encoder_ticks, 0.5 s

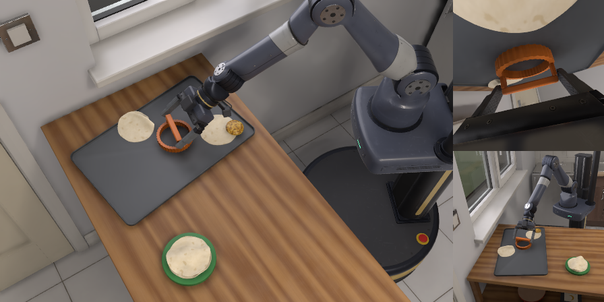R joints 1 52 81 95 17 -110, 720 51 48, 73 27 -63, -35 94 -1, 110. Torso joints 491. Camera 610 881 1191, -3 -55 -84, -100 6 0
2061,2635,2965,3131,2238,798,110,491

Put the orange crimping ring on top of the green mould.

2058,2637,2965,3136,2236,795,94,491
